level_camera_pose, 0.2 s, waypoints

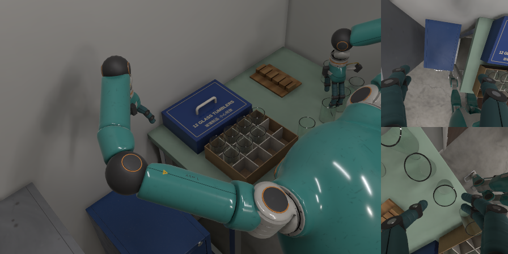R 413 1048 1133, -1 100 0, 9 0 -100, 65, tips 0 -42 145, 12 40 147, -12 40 147. L -241 892 855, 0 100 0, 71 0 71, 126, tips 0 75 145, 12 -74 147, -12 -74 147. Base. Camera 1968, -6 72 70, 100 8 0
R603762533499600500509500400065t500500500i500500500m500500500 L440723464500600500571500571126t500500500i500500500m500500500 B500500500

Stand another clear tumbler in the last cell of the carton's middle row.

R604762534499600500509500400065
